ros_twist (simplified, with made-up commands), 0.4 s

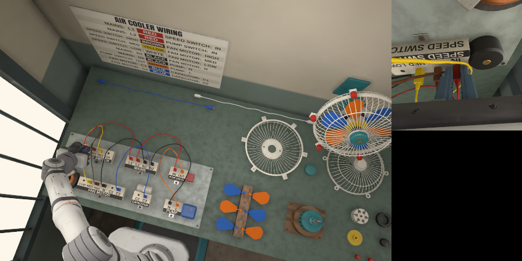R 437 380 53, 53 0 -85, 1 100 0, 11. Base. Camera 294 -116 1255, 26 6 -96, 24 -97 0

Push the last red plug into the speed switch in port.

twist: {linear: {x: 0.000, y: 0.000, z: 0.000}, angular: {x: 0.00, y: 0.01, z: 0.00}}
gripper: {position: 0.026}
cmd_vel: {linear: {x: 0.000, y: 0.000}, angular: {z: 0.000}}
